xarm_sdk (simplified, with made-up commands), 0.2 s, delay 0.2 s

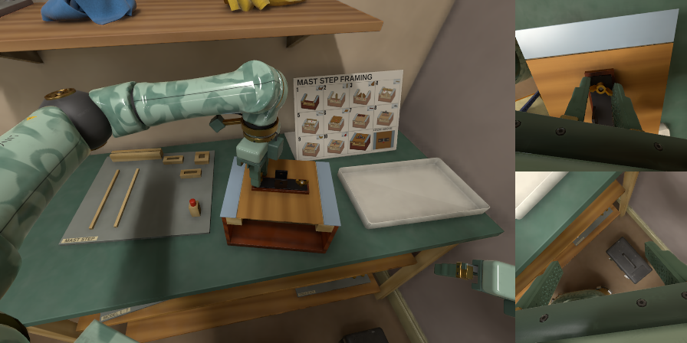R 442 -311 103, 42 1 -91, 0 -100 -1, 110. L 498 144 170, 0 0 -100, 100 -9 0, 29. Base. Head 20 46. Camera 164 27 551, 65 24 -72, 34 -94 0
right.set_servo_cartesian([441.8, -310.7, 102.7, -179.7, -25.0, -0.1])
right.set_gripper_position(850)
left.set_servo_cartesian([498.4, 144.5, 170.0, -180.0, 0.0, 85.1])
left.set_gripper_position(225)
base.move(0.0, 0.0, 0.0)
head.move(19.9, 46.0)

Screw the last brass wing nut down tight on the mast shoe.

right.set_servo_cartesian([441.8, -310.9, 102.7, -179.6, -25.0, -0.1])
left.set_servo_cartesian([498.5, 144.7, 174.8, -180.1, 0.0, 85.0])
left.set_gripper_position(210)
base.move(0.1, -0.2, 0.0)
